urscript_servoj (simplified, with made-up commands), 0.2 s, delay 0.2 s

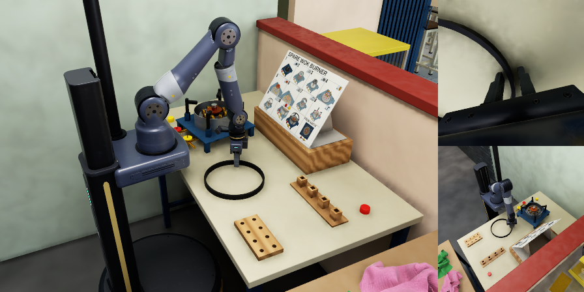R joints 10 55 111 -2 14 27, 386 -61 12, -1 -1 -100, 58 81 -1, 29. Torso joints 583. Base. Camera -318 -1274 965, 39 76 -53, 88 -47 -2
servoj([0.1815, 0.9665, 1.9390, -0.0320, 0.2404, 0.4683])
rq_move(189)
set_torso([0.583])
set_base([0.000, 0.000, 0.0000])

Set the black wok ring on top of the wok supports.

servoj([0.1836, 0.9679, 1.9375, -0.0330, 0.2415, 0.4672])
rq_move(251)
